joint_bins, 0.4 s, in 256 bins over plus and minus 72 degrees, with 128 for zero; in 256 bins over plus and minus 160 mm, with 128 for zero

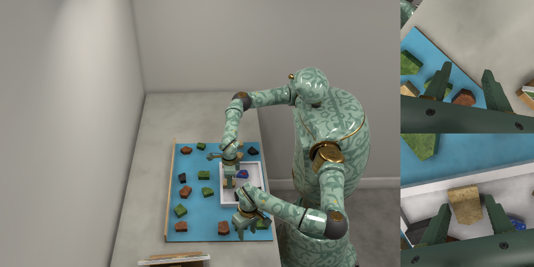R joints 103 -7 -96 75 -118 102 49, 463 107 49, 0 0 -100, 3 -100 0, 51. L joints 111 85 -94 114 133 -118 12, 409 438 105, 0 0 -100, 83 56 0, 46. Torso joints 257. Base. Camera 518 1443 1379, 4 -78 -62, -100 -2 -4

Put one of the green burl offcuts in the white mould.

132 129 129 128 130 131 126 118 128 128 128 128 128 128 128 106 128 128 128 128
